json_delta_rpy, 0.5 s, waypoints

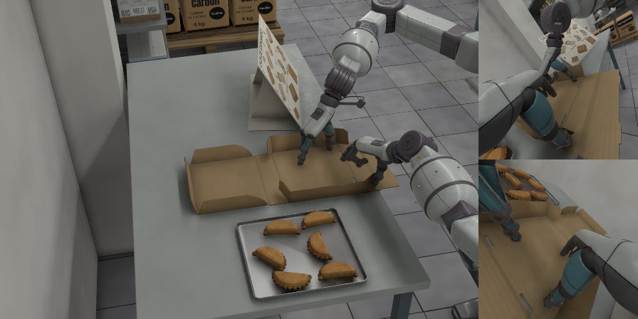R 688 -228 20, 0 0 -100, 90 43 0, 73, tips 20 -6 153, 21 120 155, 9 54 87. L 588 -80 50, 21 -26 -94, -60 73 -34, 70, tips 21 4 153, 21 -118 155, 8 -55 93. Base. Camera 1153 1310 1195, -11 -79 -60, -98 17 -5

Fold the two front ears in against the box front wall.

{"right": {"position": {"x": -0.6, "y": -0.9, "z": -11.9}, "rotation": {"roll": 0.1, "pitch": 0.1, "yaw": 0.0}, "grip": 0.48, "thumb": {"thumb_x": 1.0, "thumb_y": 5.1, "thumb_z": 1.0}, "index": {"index_x": 1.0, "index_y": -3.0, "index_z": 1.0}, "middle": {"middle_x": 0.0, "middle_y": 0.1, "middle_z": -0.7}}, "left": {"position": {"x": 43.4, "y": -30.3, "z": 1.0}, "rotation": {"roll": 0.0, "pitch": -0.1, "yaw": 0.1}, "grip": 0.57, "thumb": {"thumb_x": 0.0, "thumb_y": -2.1, "thumb_z": 1.0}, "index": {"index_x": 0.8, "index_y": 0.1, "index_z": 0.1}, "middle": {"middle_x": -0.2, "middle_y": 0.5, "middle_z": 0.0}}, "base": {"forward": 0.3, "left": 0.1, "turn_left": 0.0}}
